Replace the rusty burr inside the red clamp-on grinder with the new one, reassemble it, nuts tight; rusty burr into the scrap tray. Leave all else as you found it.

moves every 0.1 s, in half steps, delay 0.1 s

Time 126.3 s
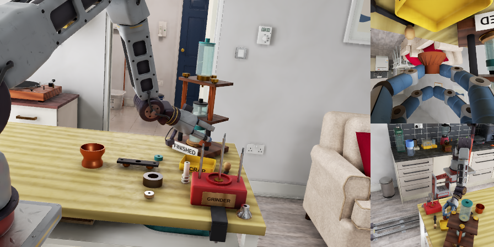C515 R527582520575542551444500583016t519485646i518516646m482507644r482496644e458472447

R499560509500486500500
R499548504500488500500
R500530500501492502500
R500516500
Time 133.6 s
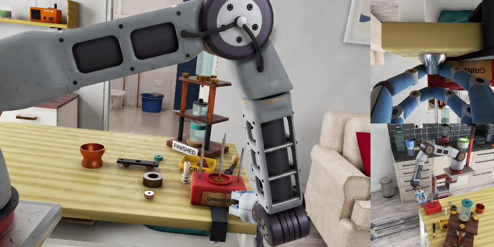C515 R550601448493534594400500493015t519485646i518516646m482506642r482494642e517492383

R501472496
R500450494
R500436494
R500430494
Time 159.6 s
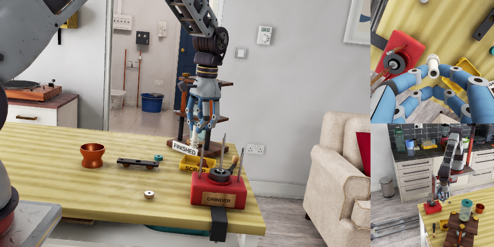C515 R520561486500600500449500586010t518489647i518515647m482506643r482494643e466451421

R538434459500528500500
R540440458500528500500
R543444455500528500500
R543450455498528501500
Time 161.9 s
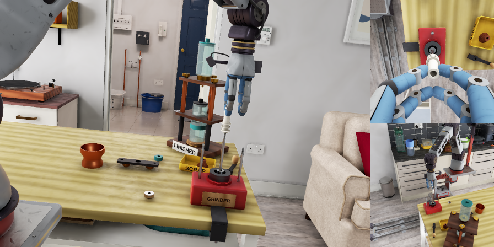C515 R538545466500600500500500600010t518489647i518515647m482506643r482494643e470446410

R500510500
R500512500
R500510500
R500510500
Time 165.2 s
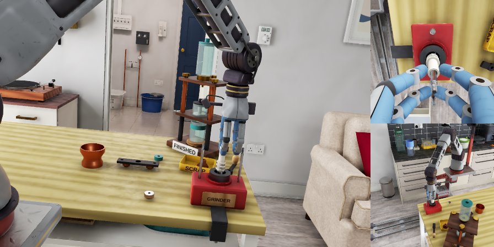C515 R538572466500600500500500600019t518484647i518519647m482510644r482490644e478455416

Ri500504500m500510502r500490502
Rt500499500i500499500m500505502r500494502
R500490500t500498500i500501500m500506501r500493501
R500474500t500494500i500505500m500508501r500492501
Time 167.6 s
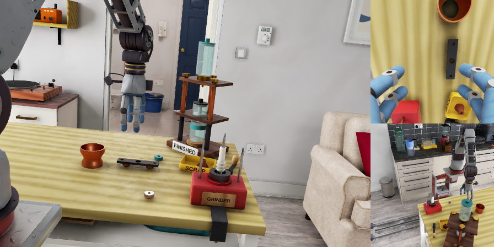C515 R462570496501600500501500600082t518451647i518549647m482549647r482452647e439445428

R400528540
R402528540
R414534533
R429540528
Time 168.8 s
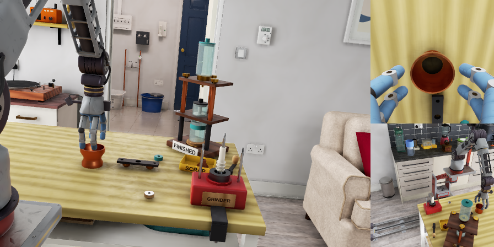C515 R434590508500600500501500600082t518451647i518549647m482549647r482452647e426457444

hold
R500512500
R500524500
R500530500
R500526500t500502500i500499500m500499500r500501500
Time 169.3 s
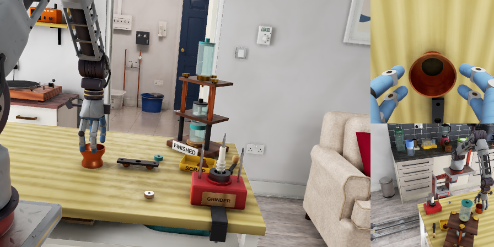C515 R434593508500600500501500600082t518451647i518549647m482549647r482452647e426458445

R500522500t500506500i500496500m500495500r500505500
R500516500t500509500i500492500m500492500r500508500
R500508500t500511500i500489500m500489500r500511500
Rt500508500i500490500m500495500r500505500
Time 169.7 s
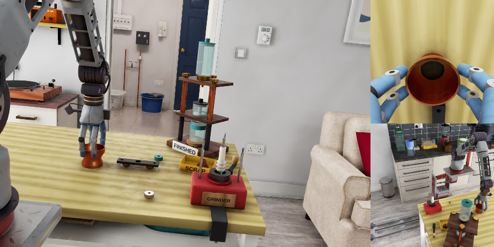C515 R434597508500600500501500600070t518458647i518544647m482543647r482458647e427461447

Rt500499500i500499500m500499500r500501500
Rt500505499i500492499m500492499r500508499
Rt500510498i500485498m500484498r500516498
Rt500514498i500480497m500479497r500520497
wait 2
R500490500
R500478500
R504458499
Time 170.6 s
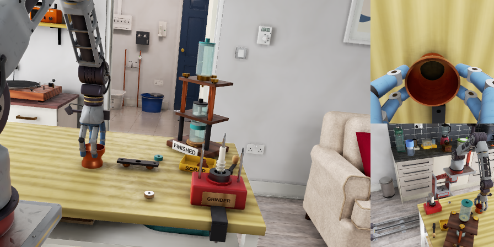C515 R434597508500600500501500600067t518459646i518542647m482542646r482460647e427461447

R509442497
R522432490
R535434485
R550444480
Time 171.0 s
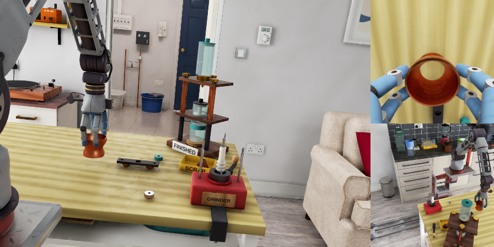C515 R436586507500600500501500600067t518459646i518542647m482542646r482460647e427454441

R561454476
R570460471
R574464469
R574466469
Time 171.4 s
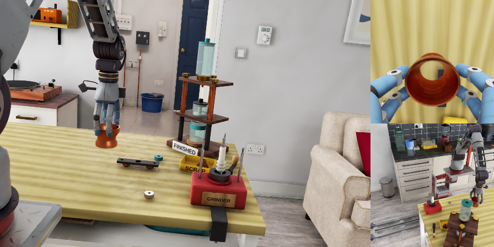C515 R450575501500600500501500600067t518459646i518542647m482542646r482460647e435447432

R574468469
R575466471
R575466471
R572466470
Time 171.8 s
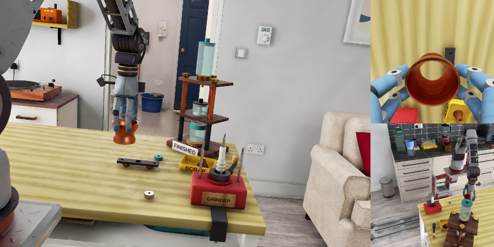C515 R465568495500600500501500600067t518459646i518542647m482542646r482460647e441443426

R572468470
R574468469
R575466471
R574466469
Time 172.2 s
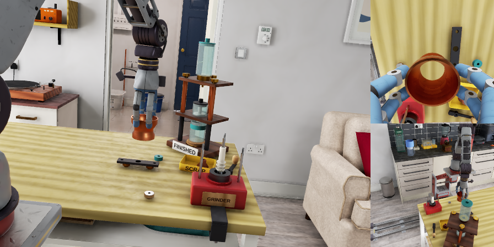C515 R478562489500600500501500600067t518459646i518542647m482542646r482460647e445442421

R572466470
R572466470
R573466472
R574466469
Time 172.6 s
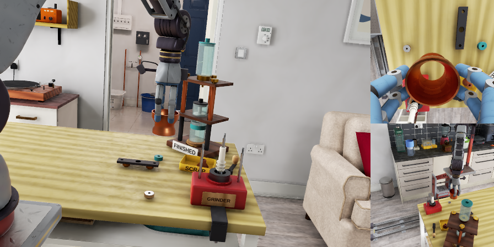C515 R494555483500600500501500600067t518459646i518542647m482542646r482460647e451440416

R574466469
R574466469
R572468470
R574466469499498498500
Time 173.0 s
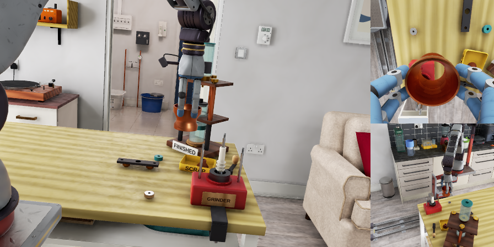C515 R511548476499600500501500600067t518459646i518542647m482542646r482460647e457440411

R573468472
R568470471
R561474476
R550484480
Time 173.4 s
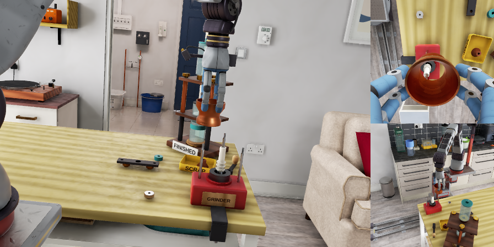C515 R525541470500600500500500600067t518459646i518542647m482541646r482460647e463441408

R539500484
R528520488
R519536493
R508554499
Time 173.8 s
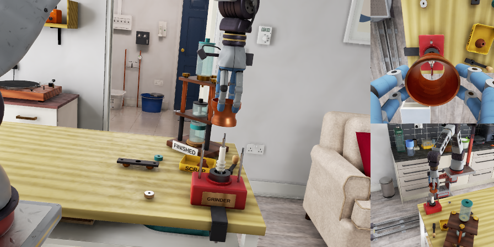C515 R533543466500600500500500600067t518459646i518542647m482542646r482460647e467444409

R502566499
R500572500
R500572500
R500570500
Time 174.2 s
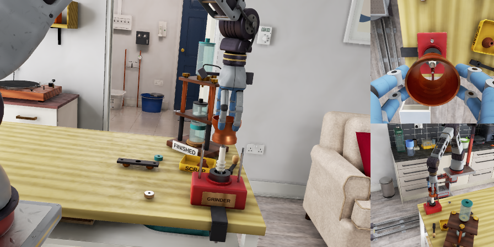C515 R534557466500600500500500600067t518459646i518542647m482542646r482460647e471448412

R500568500
R500560500
R500548500
R500532500
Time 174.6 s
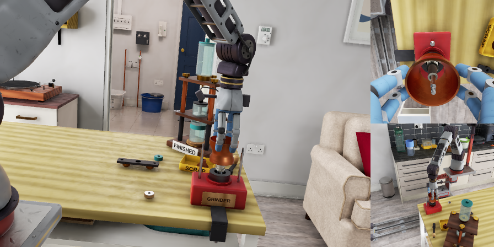C515 R534570466500600500500500600067t518459646i518542647m482542646r482460647e475453415

R500522500
hold
hold
hold
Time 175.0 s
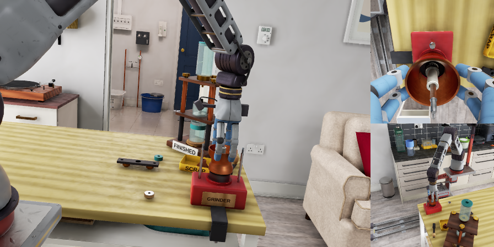C515 R534574466500600500500500600067t518459646i518542647m482542646r482460647e476454416

hold
R500500500
R501502502
R501504502
R499508503
R498510501
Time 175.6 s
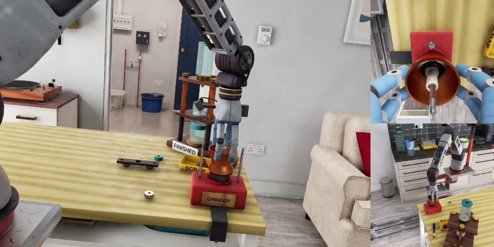C515 R534575466500600500500500600067t518459646i518542647m482542646r482460647e476455417

R500510500
R500508500
R500510500
R500510500
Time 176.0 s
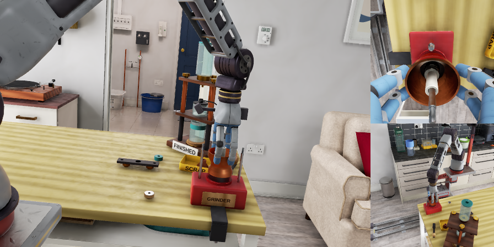C515 R534577467500600500500500600067t518459646i518542647m482542646r482460647e477456417

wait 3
Rt500507499i500490499m500490499r500510499
R500500500t500500501i500500501m500500501r500500501
Rt500499500i500501500m500501500r500499500
hold
Rt500499500i500500499m500500499r500499500
Rt500499500i500501500m500501500r500499500
Rt500495500i500505500m500505500r500495500
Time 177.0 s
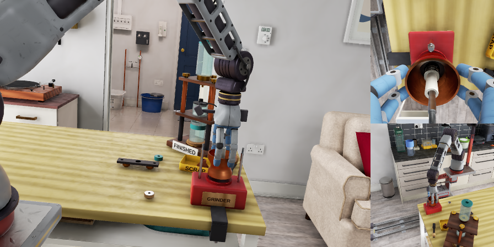C515 R534578467500600500500500600072t519457647i518544646m482544646r482457647e477456417

Rt500493499i500507500m500507500r500492499
Rt500495500i500505500m500505500r500494500
Ri500502500m500502500r500497500
R500490500
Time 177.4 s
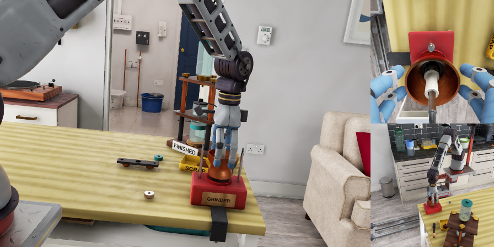C515 R534578467500600500500500600083t519450646i518550647m482549646r482451647e477456418

R500476500i500499500
R498454501
R496436501t500502500
R489424506t500505500i500496500m500496500r500504500
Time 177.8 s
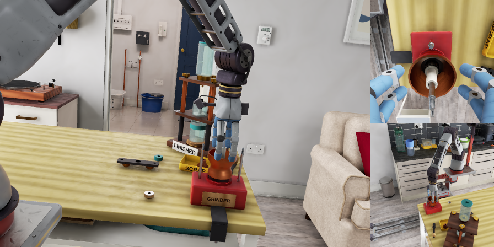C515 R533569467500600500500500600083t519451647i518549647m482549646r482451647e474452415

R481420513500502500500t500508500i500493500m500492500r500507500
R471430519t500510500i500490500m500489500r500510500
R462446524t500508500i500489500m500488500r500511500
R452468532t500507500i500488500m500488500r500512500
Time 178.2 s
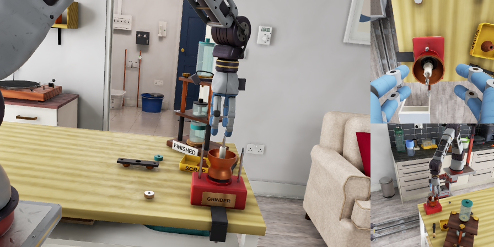C515 R528555470501600500501500600064t519461647i518540647m482539647r482460647e467446413

R442484540t500508500i500488500m500488500r500512500
R430506548t500510500i500489500m500490500r500511500
R420522556t500505500i500495500m500495500r500505500
R415536558501502502500t500505500i500495500m500496500r500505500
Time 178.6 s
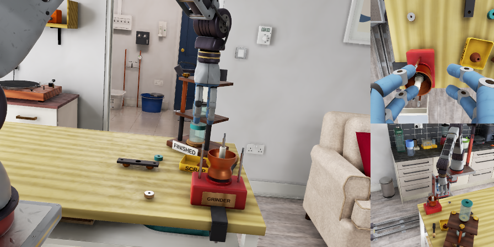C515 R514555480501600500501500600042t519470647i518528647m482528647r482472647e461445417

R415544558i500497499r500503499
R415546558t500507499i500491498m500491498r500509498
R415546558t500502500i500499500m500499500r500501500
R415546558t500504499i500495499m500495499r500505499
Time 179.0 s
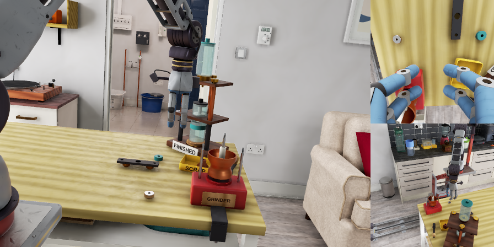C515 R496564492500600500502500600031t519475646i518522645m482522646r482477646e455448425

R415548560500502500500t500499500i500503501m500504501r500497501
R418552557
R425560550
R439570543
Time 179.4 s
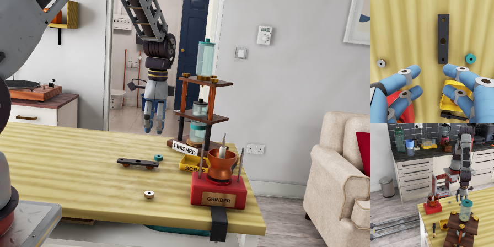C515 R479575504501600499503501600034t519475646i518525646m482525647r482475646e449454435

R451576535
R466578525
R479572514
R492560507501502502500
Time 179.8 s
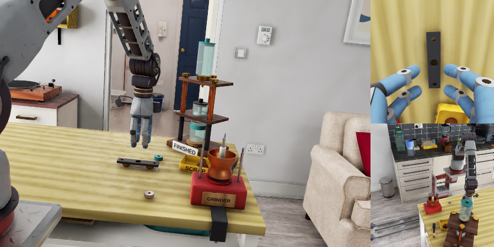C515 R472589509501600499503501600035t519475646i518525646m482526647r482475646e447461443

R495546504
R498530501
R500514500
R500506500
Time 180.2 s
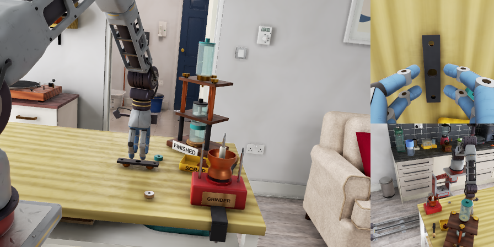C515 R471598510500600500504500600035t519475646i518525646m482526647r482475646e448467447

hold
hold
R500502500
R500512500
R502524499
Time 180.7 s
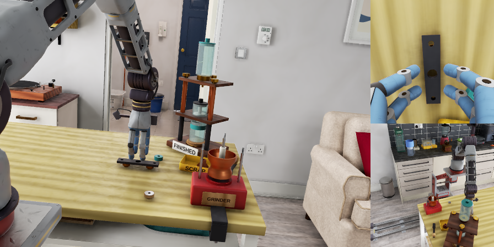C515 R471598510500600500504500600035t519475646i518525646m482526647r482475646e448467448

R502528499
R500526500
R498522501
R500516500
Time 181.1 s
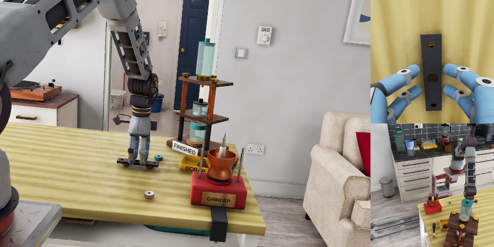C515 R471604510500600500504500600035t519475646i518525646m482526647r482475646e449471450

R500508500
hold
R500500500
Rt500501500i500499500m500498500r500501500
